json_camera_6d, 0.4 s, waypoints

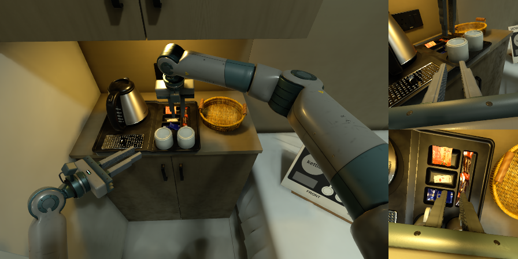R -65 -64 745, -1 52 85, 100 -3 2, 27. L -208 83 633, 62 -38 69, 77 47 -44, 28. Base. Head -2 47. Camera 1466, 0 -68 -73
{"right": {"position": [-0.065, -0.064, 0.745], "rotation": [-0.035, -0.852, 0.522, 0.999, -0.027, 0.023], "gripper": 0.027}, "left": {"position": [-0.208, 0.083, 0.633], "rotation": [0.157, -0.798, -0.582, 0.768, 0.469, -0.435], "gripper": 0.028}, "base": [0.000, 0.000, 0.000], "head": [-0.036, 0.822]}

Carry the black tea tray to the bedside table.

{"right": {"position": [0.003, -0.059, 0.735], "rotation": [-0.033, -0.913, 0.406, 0.999, -0.025, 0.024], "gripper": 0.027}, "left": {"position": [-0.231, 0.044, 0.645], "rotation": [0.228, -0.693, -0.684, 0.837, 0.499, -0.226], "gripper": 0.028}, "base": [0.000, 0.000, -0.001], "head": [-0.053, 0.821]}
